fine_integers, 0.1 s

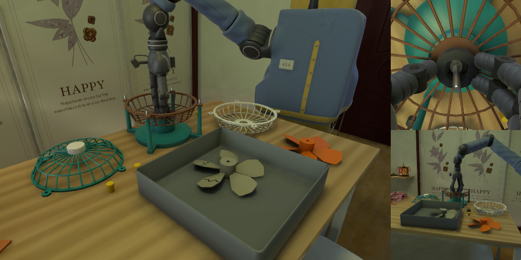R 717 -297 115, 0 0 -100, -64 -77 0, 43, tips 0 -34 177, 15 31 178, -15 31 178. Base. Camera 1295 236 384, -75 -51 -43, -56 83 -1
71723,-29715,11472,29484,-10740,-18,4256,0,-3414,17682,1517,3125,17789,-1517,3059,17805,0,0,0

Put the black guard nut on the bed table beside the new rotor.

71716,-29686,11571,31110,-4115,-35,2812,0,-1930,17239,1517,2041,17509,-1517,2054,17529,-4,-3,3
